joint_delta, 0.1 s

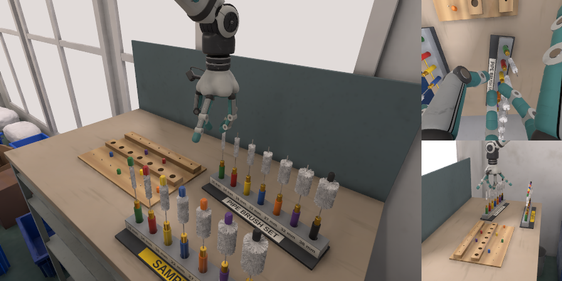R joints -3 39 88 -2 54 47, 659 29 236, -1 -3 -100, 74 -68 1, 22, tips 0 -19 146, 113 -37 129, 11 15 147, -11 15 146, -111 -36 130. Torso joints 841. Base. Camera 288 -454 517, 52 71 -47, 81 -58 2

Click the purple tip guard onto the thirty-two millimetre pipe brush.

R449498520503487615499t500500499i500500500m500501500r500500500l498500498 B500500500
